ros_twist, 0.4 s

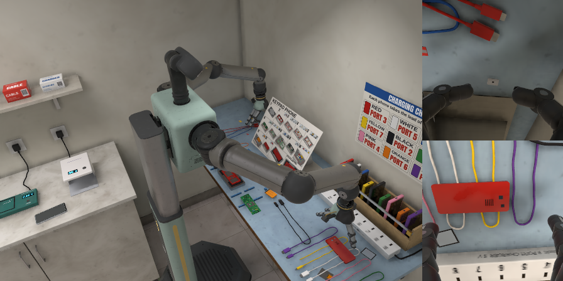R 455 -523 926, 0 1 -100, 0 100 1, 126, tips 0 -76 145, 23 103 129, 0 74 147, -23 103 129. L 651 344 912, -1 -16 -99, 100 0 -1, 41, tips 0 30 129, 23 -103 129, 0 -28 130, -23 -103 129. Base. Camera -286 -1141 2066, 29 75 -59, 90 -43 -10

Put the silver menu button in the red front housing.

right_twist: {linear: {x: 0.000, y: 0.000, z: 0.000}, angular: {x: 0.00, y: 0.00, z: 0.00}}
right_gripper: {position: 0.126}
right_thumb: {thumb_x: 0.000, thumb_y: 0.000, thumb_z: 0.000}
right_index: {index_x: 0.000, index_y: 0.000, index_z: 0.000}
right_middle: {middle_x: 0.000, middle_y: 0.000, middle_z: 0.000}
right_ring: {ring_x: 0.000, ring_y: 0.000, ring_z: 0.000}
left_twist: {linear: {x: 0.004, y: -0.061, z: -0.030}, angular: {x: 0.10, y: 0.00, z: -0.09}}
left_gripper: {position: 0.030}
left_thumb: {thumb_x: 0.000, thumb_y: -0.015, thumb_z: 0.000}
left_index: {index_x: 0.000, index_y: 0.000, index_z: 0.000}
left_middle: {middle_x: 0.000, middle_y: 0.016, middle_z: 0.000}
left_ring: {ring_x: 0.000, ring_y: 0.000, ring_z: 0.000}
cmd_vel: {linear: {x: 0.000, y: 0.000}, angular: {z: 0.000}}
